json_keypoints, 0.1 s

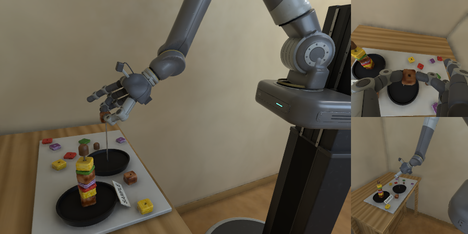R 685 3 190, 75 19 -63, 35 -93 12, 27, tips 0 -27 158, 30 95 177, 0 24 160, -30 102 174. Base. Camera 548 671 443, -13 -93 -35, -99 11 7
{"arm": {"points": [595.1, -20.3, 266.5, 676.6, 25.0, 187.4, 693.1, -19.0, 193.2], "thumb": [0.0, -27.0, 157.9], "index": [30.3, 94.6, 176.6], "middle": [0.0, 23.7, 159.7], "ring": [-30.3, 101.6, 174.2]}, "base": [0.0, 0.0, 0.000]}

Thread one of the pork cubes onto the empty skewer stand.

{"arm": {"points": [595.2, -20.2, 243.3, 679.4, 18.2, 165.1, 690.6, -12.0, 169.2], "thumb": [0.0, -23.1, 155.6], "index": [30.3, 94.3, 176.7], "middle": [0.0, 17.0, 157.1], "ring": [-30.3, 107.5, 169.7]}, "base": [0.2, 0.0, 0.000]}
